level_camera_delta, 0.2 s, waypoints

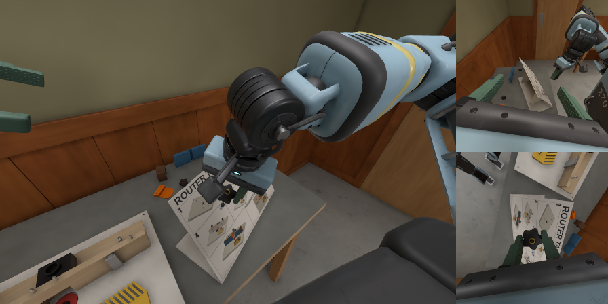R -2 270 238, -21 95 23, -92 -27 28, 36. L -262 66 218, 74 41 53, 49 21 -84, 110. Base. Camera 592, 0 57 82, 100 0 0

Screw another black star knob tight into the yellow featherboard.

R474504483505465494490 L500499500500500500500 B500500500
